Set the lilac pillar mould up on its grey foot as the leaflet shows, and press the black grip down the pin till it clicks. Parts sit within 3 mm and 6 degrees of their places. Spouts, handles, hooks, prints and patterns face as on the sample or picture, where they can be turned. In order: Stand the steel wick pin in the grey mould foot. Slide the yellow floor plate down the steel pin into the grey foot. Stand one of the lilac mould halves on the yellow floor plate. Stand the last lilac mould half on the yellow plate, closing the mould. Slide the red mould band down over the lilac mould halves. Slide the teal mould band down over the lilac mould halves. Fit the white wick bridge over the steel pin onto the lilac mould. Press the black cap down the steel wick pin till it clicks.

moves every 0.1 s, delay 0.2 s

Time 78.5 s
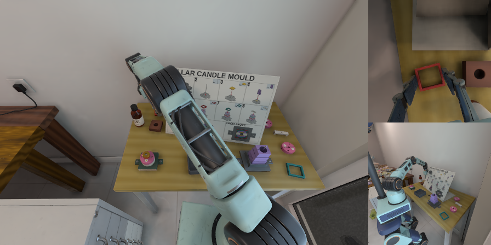C550 R465650399522597502510500401064e487557322

Re514500509
Re515500509
Re515502510
Re515503510
R501500500e515503509
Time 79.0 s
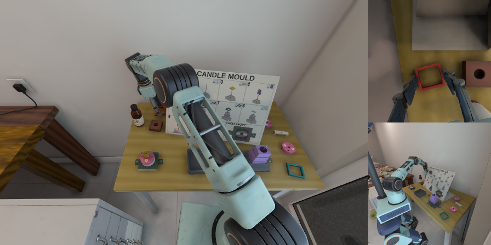C550 R464650398522597502510500401064e495557326

Re514505510
Re514507510
Re513508509
Re513510509
Re513511509
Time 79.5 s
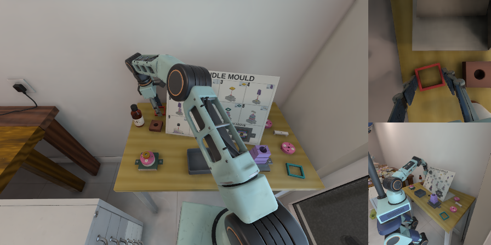C550 R465650398522597502511499401064e503559331

R501498501e510508507
R500492500e507502503
R498483496500497500500e504490498
R494472489500493500500e504478493
R491465480500490500500e507469490
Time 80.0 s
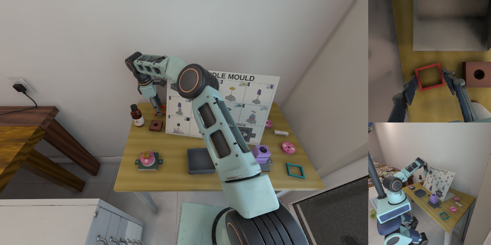C551 R465650399522597502511499401064e509563335

R490463469500488500500e512462486
R493466461500487500500e516460484
R499469457499487500500
R506473455499487500500
R515477454499486500500
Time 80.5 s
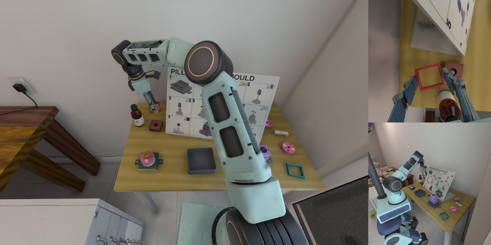C550 R460631385521597508530501405064e515545329

R524481456499486499500e533463473
R532484460498487499500e536467472
R537488463498487500500e536468467
R541490467498487500500e536470462
R544492471499487499500e536475462
